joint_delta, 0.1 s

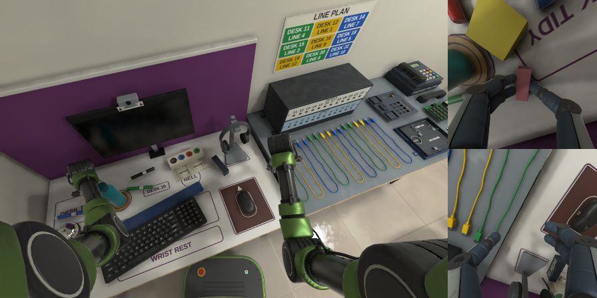R joints -4 5 98 -26 -72 -139, 551 -236 885, 0 -1 -100, -81 59 -1, 72, tips 0 -45 145, 12 44 147, -12 44 147. L joints 40 19 61 -21 -52 -140, 472 577 769, -3 -10 -99, 33 94 -10, 19, tips 0 19 145, 12 -17 146, -12 -16 147. Torso joints 697. Base. Head 0 57. Camera 103 1 1689, 54 0 -84, 0 -100 0

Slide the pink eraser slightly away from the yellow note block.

R500500500500500500501t500499500i500500500m500500500 L500501498501501500483t500491497i500507497m500508497 B500500500 E500500
